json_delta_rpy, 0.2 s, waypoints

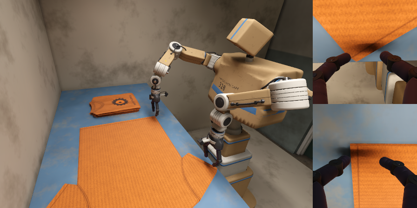R 463 -239 57, 0 0 -100, 3 100 0, 45, tips 0 -31 146, 0 30 146. L 353 240 54, 0 0 -100, 1 -100 0, 45, tips 0 32 146, 0 -30 147. Base. Camera 816 703 662, -31 -82 -47, -94 34 4

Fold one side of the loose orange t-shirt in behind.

{"right": {"position": {"x": 5.2, "y": 5.5, "z": -9.9}, "rotation": {"roll": -0.1, "pitch": 0.0, "yaw": 1.7}, "thumb": {"thumb_x": 0.0, "thumb_y": -0.3, "thumb_z": 0.0}, "index": {"index_x": 0.0, "index_y": 0.4, "index_z": 0.1}}, "left": {"position": {"x": 0.3, "y": 8.3, "z": -8.6}, "rotation": {"roll": -0.2, "pitch": 0.1, "yaw": -0.5}, "thumb": {"thumb_x": 0.0, "thumb_y": 0.3, "thumb_z": 0.1}, "index": {"index_x": 0.0, "index_y": -0.1, "index_z": 0.2}}}
